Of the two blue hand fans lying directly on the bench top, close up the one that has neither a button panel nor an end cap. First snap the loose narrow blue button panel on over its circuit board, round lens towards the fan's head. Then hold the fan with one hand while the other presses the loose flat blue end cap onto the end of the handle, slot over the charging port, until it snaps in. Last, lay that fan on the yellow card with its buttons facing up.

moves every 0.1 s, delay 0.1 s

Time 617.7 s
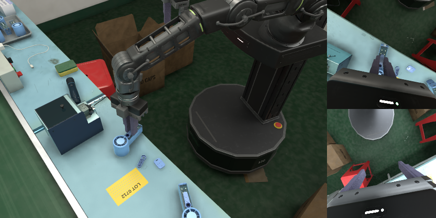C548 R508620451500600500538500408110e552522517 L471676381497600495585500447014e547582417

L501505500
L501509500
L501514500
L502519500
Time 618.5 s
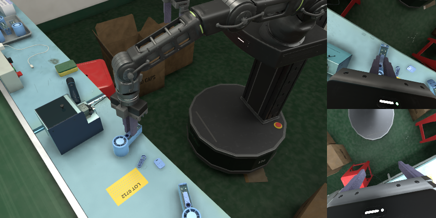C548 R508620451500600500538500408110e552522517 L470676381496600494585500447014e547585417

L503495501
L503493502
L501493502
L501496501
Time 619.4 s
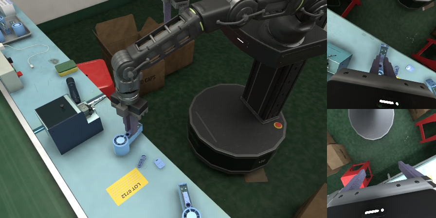C548 R508620451500600500538500408110e552522517 L471675381497600495585500447014e548581417

L501503500
L501501501
L501500501
hold
hold
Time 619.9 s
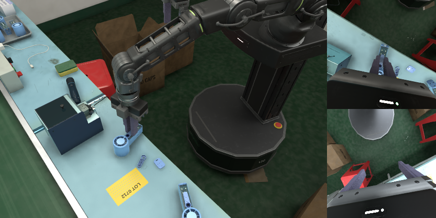C548 R508620451500600500538500408110e552522517 L471676381497600495585500447014e547583417

L501500501500500500528
hold
hold
hold
hold
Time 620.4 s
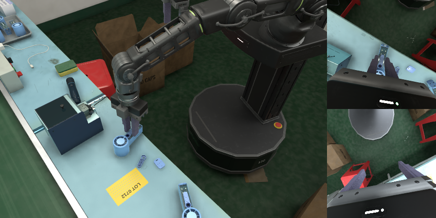C548 R508620451500600500538500408110e552522517 L471676381497600495585500447027e547583417

hold
hold
hold
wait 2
R499503497499499501460 L501497500
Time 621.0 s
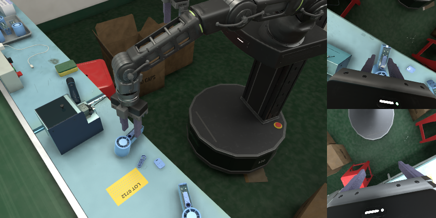C548 R508620451500600500538500408110e552522517 L471676381497600495585500447042e547583417

R496507491497497502460 L501494500
R492513482495494503460 L501489501
R488519474493492505460 L501486501
R484524467491491506460 L503486499
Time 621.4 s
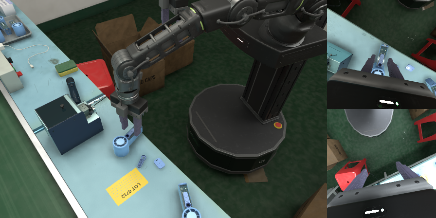C548 R505624445497600495544497410091e551523515 L471673381497600495585500447042e548581417

R482527463490489507460 L505487497
R482528462490488509468 L508491494500498500500
R481528462490489509500 L511495490500495500500
R482528461491489509500 L514498488501491500500
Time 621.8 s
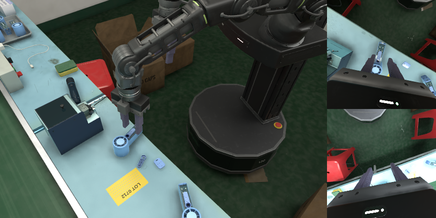C548 R497636429488597480559491420055e546530507 L473669379497600495586500449042e549576416

R481527462491489510500 L514500488501488500500
R482527462490489511500 L514500487501485500500
R482527462491489511500 L514500487501484500500
R481527462491490511500 L514500487501483501500
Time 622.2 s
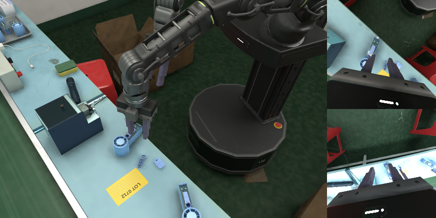C548 R489649412479592466573491432046e541539498 L479669372497600496594501467042e551573413

R481527462491490511500 L514500488501482501500
R482527463492491511500 L514499488501483500500
R483528465493492511500 L513499487501483500500
R485528470494494509500 L515500487501483499500
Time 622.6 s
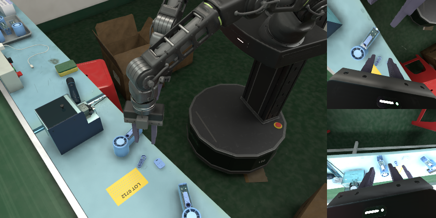C548 R481662395471583453583496444046e536554489 L485669366497600497600502493042e554570410

R486525477496496506500 L515500488501483499500
R491518484 L513500489501483500500
R495511492499499501500 L513500488500483500500
R498504497 L513501488500482500500
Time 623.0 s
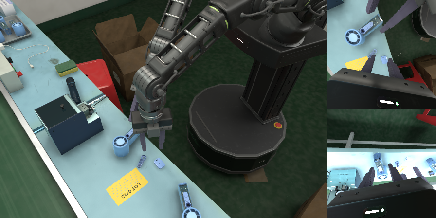C548 R476672385469579448586500448046e534570482 L491670360499600498598502519042e555570408

R499500500 L512502489501482500500
L510506492501483500500
L506510496501484500500
L503513499500485500500
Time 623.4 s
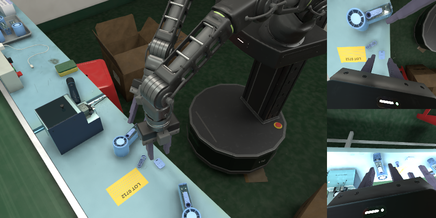C548 R476673385469579447586500449046e533572482 L495673356499600499589501545042e557571406

L502513501500486499500
L501509501500490499500
L500505501500494500500
L500502501
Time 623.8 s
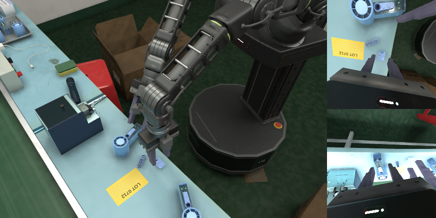C548 R476673385469579447586500449046e533572482 L495678355501600500580500560042e556576405

L501500502
hold
hold
hold
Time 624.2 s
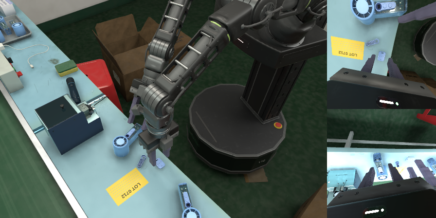C548 R476673385469579447586500449046e533572482 L495678356500600500579500561042e555576405

hold
hold
R501498502
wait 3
R498502499499501500500 L501501501
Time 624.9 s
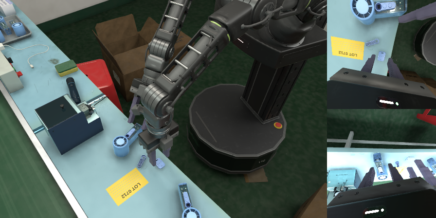C548 R476673385468579447586500449046e533572482 L495678356500600500579500561042e555576405

R495506497 L501504501
R492512495499502501500 L500509501500499500500
R489515491499502501500 L500512501
R490517489 L501512501
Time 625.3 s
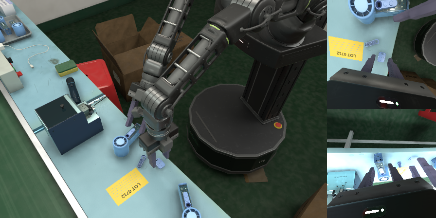C548 R473677383467578447585500447046e533577481 L495682356500600500579500562042e555578405

R492516490500501500500 L501510501
R496511494 L501505501
R498506497 L501502501
hold
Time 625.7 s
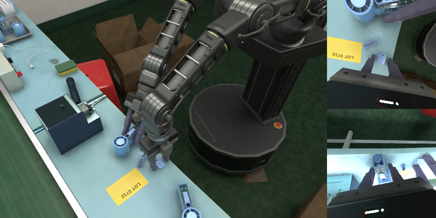C548 R470683379467579448584500446046e533592479 L495686355500600500579500562042e555581405

hold
hold
hold
R501499501500500500460 L500499502500500501460
R501499501500500500460 L500499502500500501460
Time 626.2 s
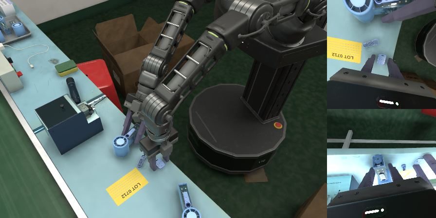C548 R469684378466578448584500446046e533594479 L495686355500600500579500562042e555582405

R501499502500500500460 L501498501500500500460
R501499502499500500460
R501498501499500501464 L501499501
R500498501 L501499501500500500466
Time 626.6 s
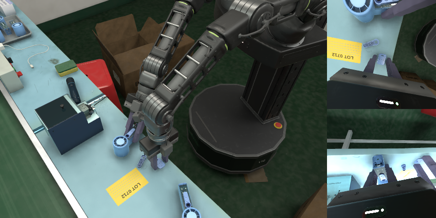C548 R469684378466578447584500446026e533594479 L495686356500600500579500562029e555581405

R500498501500500500500
R501499502
hold
hold
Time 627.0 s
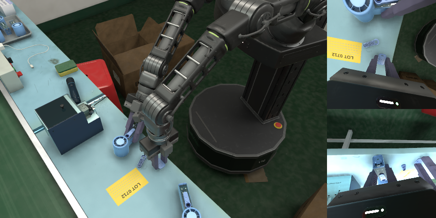C548 R469684378466578448584500446026e533594479 L495686355500600500579500562025e555581404

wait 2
R501497501 L500496502
R501495501 L500493502
R501491500498499500500 L500488501
R503487500496497499500 L501484501
